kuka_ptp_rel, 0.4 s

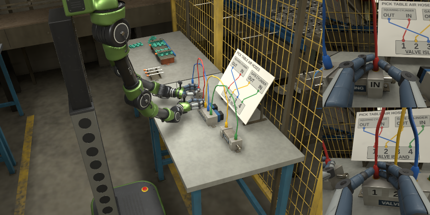R joints -34 8 42 162 -39 -80, 569 58 941, 99 10 1, 10 -99 9, 6, tips 0 -12 142, 12 11 146, -12 11 146. L joints 11 2 49 116 -58 -49, 598 208 941, 100 1 1, 1 -100 -6, 6, tips 0 12 143, 12 -11 146, -12 -12 146. Torso joints 817. Base. Camera -26 -1524 2003, 18 82 -54, 96 -26 -9

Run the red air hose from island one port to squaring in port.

R: PTP_REL {A1 -0.13, A2 -0.36, A3 0.60, A4 0.11, A5 0.25, A6 -0.03}
R: GRIP(29.1)
R: SET_thumb({thumb_x 0.0, thumb_y -33.9, thumb_z 14.9})
R: SET_index({index_x 0.0, index_y 32.1, index_z 10.9})
R: SET_middle({middle_x 0.0, middle_y 32.5, middle_z 11.3})
L: PTP_REL {A1 0.10, A2 -0.52, A3 1.01, A4 -0.36, A5 0.15, A6 0.56}
L: GRIP(28.5)
L: SET_thumb({thumb_x 0.0, thumb_y 35.9, thumb_z 16.3})
L: SET_index({index_x 0.0, index_y -31.2, index_z 11.0})
L: SET_middle({middle_x 0.0, middle_y -32.6, middle_z 11.9})
